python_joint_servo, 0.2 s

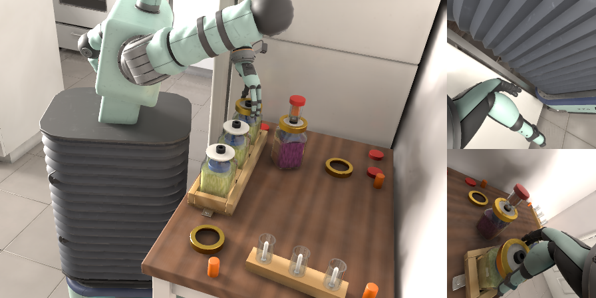R joints 128 46 -98 131 -117 123 -44, 354 -132 958, 0 0 -100, 25 -97 0, 81, tips 13 -10 103, 18 89 104, 3 89 105. L joints -44 24 -6 97 96 -40 -96, 53 286 513, 0 0 -100, -65 76 0, 81, tips 13 10 103, 18 -89 104, 3 -89 105. Torso joints 181. Base. Camera 183 -1212 1521, 9 83 -55, 100 -5 8
right.servo_j([2.226, 0.810, -1.717, 2.294, -2.036, 2.152, -0.764])
right.gripper.move(0.081)
right.move_thumb(0.013, -0.010, 0.103)
right.move_index(0.018, 0.089, 0.104)
right.move_middle(0.003, 0.089, 0.105)
left.servo_j([-0.759, 0.414, -0.101, 1.698, 1.674, -0.699, -1.673])
left.gripper.move(0.081)
left.move_thumb(0.013, 0.010, 0.103)
left.move_index(0.018, -0.089, 0.104)
left.move_middle(0.003, -0.089, 0.105)
torso.move(0.181)
base.move(0.000, 0.000, 0.000)

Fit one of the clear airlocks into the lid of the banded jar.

right.servo_j([2.225, 0.810, -1.716, 2.294, -2.035, 2.152, -0.761])
right.gripper.move(0.076)
right.move_thumb(0.013, -0.004, 0.104)
right.move_index(0.018, 0.080, 0.105)
right.move_middle(0.003, 0.084, 0.105)
